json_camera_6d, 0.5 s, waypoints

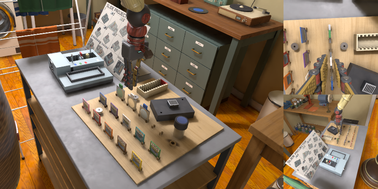R -41 -48 993, -11 80 58, 78 -30 56, 16. Base. Camera 671, 10 -81 -58
{"arm": {"position": [-0.041, -0.048, 0.993], "rotation": [-0.623, -0.512, 0.591, 0.775, -0.301, 0.555], "gripper": 0.016}, "base": [0.000, 0.000, 0.000]}

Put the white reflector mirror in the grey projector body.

{"arm": {"position": [-0.033, -0.032, 0.994], "rotation": [-0.625, -0.508, 0.593, 0.774, -0.304, 0.555], "gripper": 0.016}, "base": [0.000, 0.000, 0.000]}
